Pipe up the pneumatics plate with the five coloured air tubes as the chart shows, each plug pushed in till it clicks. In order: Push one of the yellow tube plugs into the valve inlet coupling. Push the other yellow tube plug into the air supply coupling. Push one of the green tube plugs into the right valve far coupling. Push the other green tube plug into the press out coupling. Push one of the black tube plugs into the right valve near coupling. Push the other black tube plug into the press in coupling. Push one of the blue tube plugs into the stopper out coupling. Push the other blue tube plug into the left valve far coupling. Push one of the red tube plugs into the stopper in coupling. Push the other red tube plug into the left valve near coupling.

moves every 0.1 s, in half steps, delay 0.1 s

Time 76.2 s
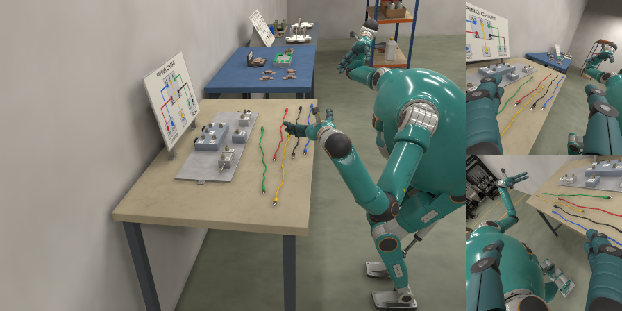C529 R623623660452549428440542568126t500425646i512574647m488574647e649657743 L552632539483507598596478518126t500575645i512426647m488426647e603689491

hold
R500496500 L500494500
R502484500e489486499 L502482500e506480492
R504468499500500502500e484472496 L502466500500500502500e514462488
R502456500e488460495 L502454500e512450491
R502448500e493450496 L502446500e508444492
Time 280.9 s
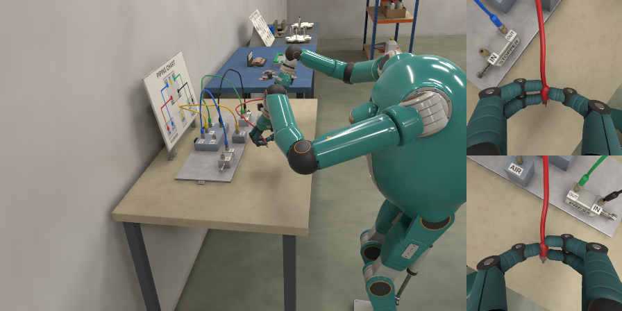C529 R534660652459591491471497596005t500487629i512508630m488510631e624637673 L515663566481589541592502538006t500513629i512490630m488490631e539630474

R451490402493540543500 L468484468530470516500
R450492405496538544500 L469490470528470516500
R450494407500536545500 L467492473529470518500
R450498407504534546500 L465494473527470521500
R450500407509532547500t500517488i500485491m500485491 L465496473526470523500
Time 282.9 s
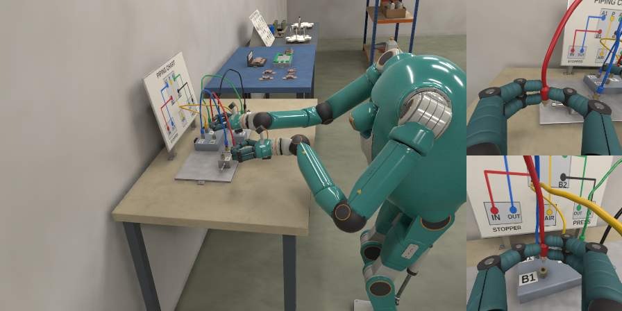C529 R466662618413516547546492588005t500487629i512508631m488510631e584662621 L487658543406516529529500596006t500513629i512490630m488490631e568671460

Rt500518488i500485491m500484490
Rt500516489i500486492m500485491
R500502500
hold
hold
R500504500
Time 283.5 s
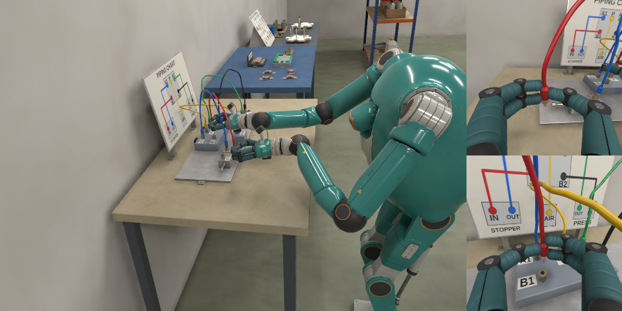C529 R465662618413516547546492588005t500487629i512508631m488510631e583661620 L487658544406516529529500596006t500513629i512490630m488490631e568671460

R502512498500500502500
R503522497
R503526497500500502500e510516488
R502526498e511518483
R502524498e509516484
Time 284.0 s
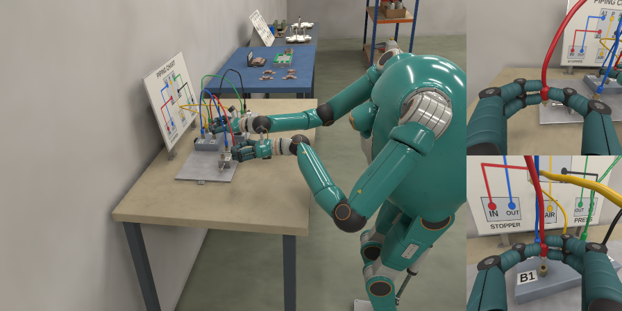C529 R465666618413515547546492588005t500487629i512508631m488510631e585663618 L487658544406516529529500596006t500513629i512490630m488490631e568671460

R500520502
R500520500
R500524500t500518488i500485491m500484490
R500534500497500497500t500519486i500483489m500482489e505510487
R498540502t500521484i500481487m500481487e506512482
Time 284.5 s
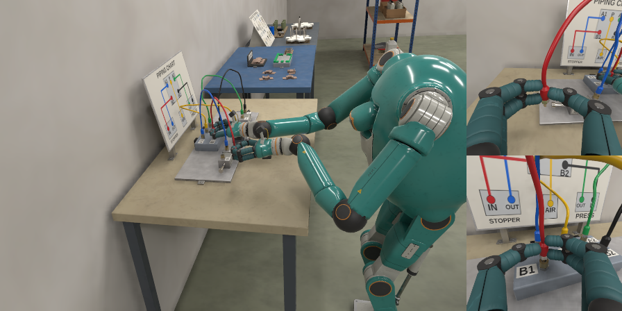C529 R465670618413514547546493588005t500487630i512508631m488510631e586665616 L487658543406516529529500596006t500513629i512490630m488490631e568671460

R498546502497500495500t500522483m500480487e507512484
R500550502e506512488
R500552502
R500546502
hold
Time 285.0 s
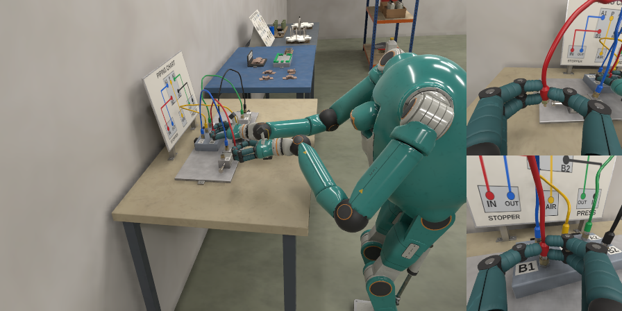C529 R465672618412514546546493589005t500488629i512509631m488511631e586666613 L488658543406516529529500596006t500513629i512490630m488490631e568671460

R500546502498502492500
hold
hold
R500534502497500497500
R502520500500500498500
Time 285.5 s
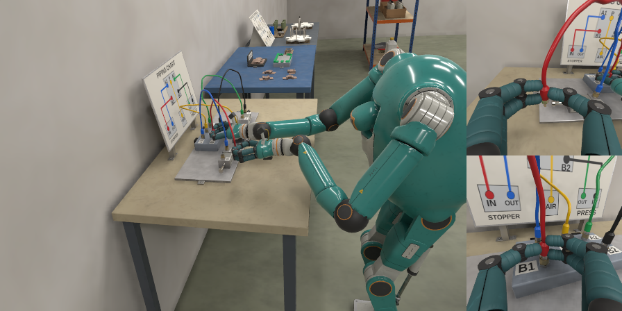C529 R465672618413515546546493589005t500488629i512509631m488511631e586666613 L488658543406516529529500596006t500513629i512490630m488490631e568671460

R502508500
R502498500500502500500
R502496500
hold
Rt500521484
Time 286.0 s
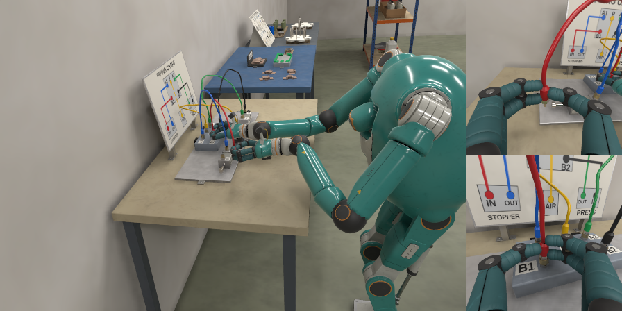C529 R465672618413516546546493589005t500488630i512509631m488511632e587668613 L487658543406516529529500596006t500513629i512490630m488490631e568671460

hold
Rt500521483
Rt500515489i500488491m500487491
R502500498t500501497i500502497m500500497
Rt500490499i500512499m500510499
R502502500t500488500i500514499m500512499
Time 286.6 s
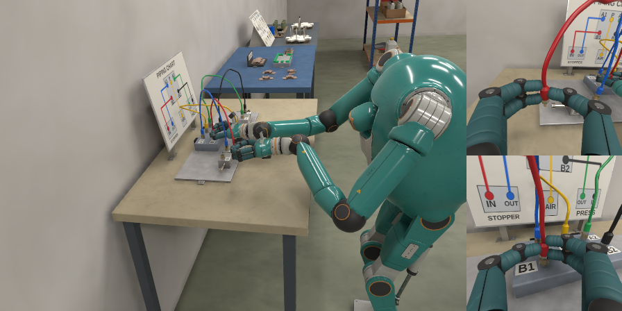C529 R465672618413515547546493588005t500488629i512509631m488511631e587667613 L487657544406515529529500596006t500513629i512490630m488490631e567671460

Rt500488501i500513500m500512500
R502516502500500498500t500495501i500506501m500506500 L500506500
Rm500501500
Rt500501500
R504504499i500499500
